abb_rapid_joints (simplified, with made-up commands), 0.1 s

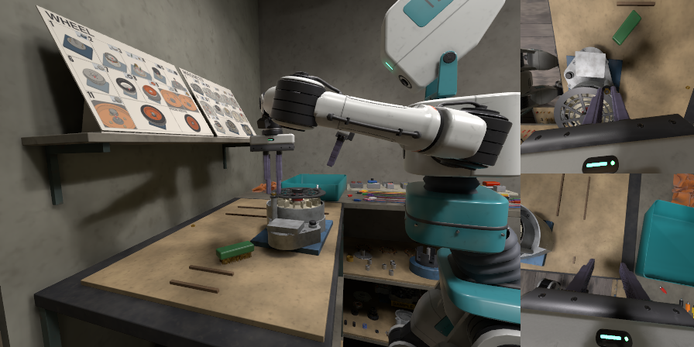R joints 115 75 -86 122 -84 93 -141, 428 -320 1064, 38 5 -93, 14 -99 0, 60. L joints 105 31 -89 88 -77 99 -14, 488 146 1018, 0 0 -100, 95 32 0, 19. Torso joints 329. Base. Camera 154 806 1153, 50 -86 -11, -87 -50 -3
T_ROB_R: MoveAbsJ [114.8,75.5,-86.2,121.8,-84.1,92.9,-140.6], v10, fine, tool0;
T_ROB_R: g_MoveTo 60.0;
T_ROB_L: MoveAbsJ [105.1,31.4,-89.1,88.3,-77.2,99.2,-13.5], v10, fine, tool0;
T_ROB_L: g_MoveTo 19.0;
Set_torso [328.5];
Set_base [0.0,0.0,0.0];

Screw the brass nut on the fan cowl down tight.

T_ROB_L: MoveAbsJ [106.0,31.8,-90.3,88.9,-76.6,98.0,15.5], v50, fine, tool0;
